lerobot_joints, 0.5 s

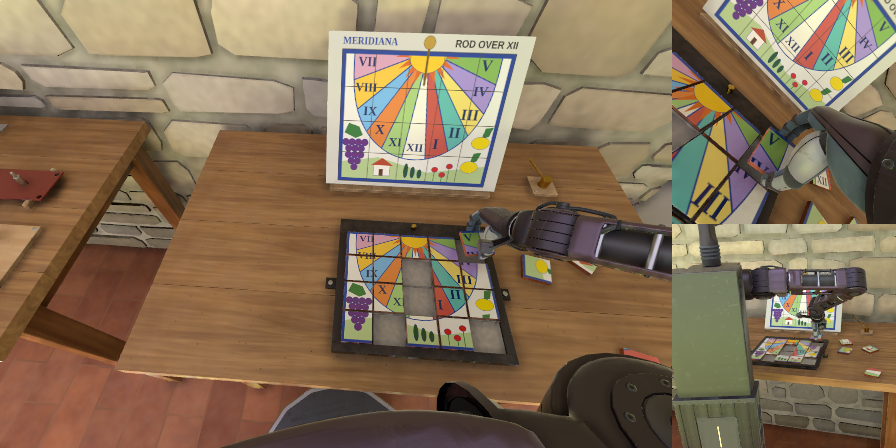R joints 66 90 -101 123 27 -42 76, 381 -361 901, 0 0 -100, 98 -18 0, 52, tips 12 5 105, 20 70 106, 5 70 105, -8 35 48, -18 35 44. Torso joints 723. Base. Camera 120 -17 1432, 55 -11 -83, -19 -98 0
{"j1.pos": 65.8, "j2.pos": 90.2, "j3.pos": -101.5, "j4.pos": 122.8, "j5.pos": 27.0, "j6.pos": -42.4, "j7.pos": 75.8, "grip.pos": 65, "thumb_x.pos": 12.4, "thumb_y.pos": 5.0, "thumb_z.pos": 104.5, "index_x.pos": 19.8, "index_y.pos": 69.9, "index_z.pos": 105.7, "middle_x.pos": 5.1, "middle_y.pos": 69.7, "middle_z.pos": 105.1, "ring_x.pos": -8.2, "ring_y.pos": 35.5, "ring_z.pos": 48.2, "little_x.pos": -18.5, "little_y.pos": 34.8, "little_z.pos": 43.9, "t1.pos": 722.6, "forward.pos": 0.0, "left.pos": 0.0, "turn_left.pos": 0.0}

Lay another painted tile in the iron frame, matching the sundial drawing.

{"j1.pos": 64.2, "j2.pos": 88.0, "j3.pos": -102.4, "j4.pos": 122.3, "j5.pos": 22.5, "j6.pos": -45.7, "j7.pos": 83.7, "grip.pos": 46, "thumb_x.pos": 12.6, "thumb_y.pos": 14.2, "thumb_z.pos": 104.6, "index_x.pos": 19.6, "index_y.pos": 66.7, "index_z.pos": 105.6, "middle_x.pos": 5.0, "middle_y.pos": 65.4, "middle_z.pos": 104.3, "ring_x.pos": -8.2, "ring_y.pos": 35.6, "ring_z.pos": 48.1, "little_x.pos": -17.7, "little_y.pos": 34.0, "little_z.pos": 43.5, "t1.pos": 722.6, "forward.pos": -0.1, "left.pos": 0.0, "turn_left.pos": 0.0}
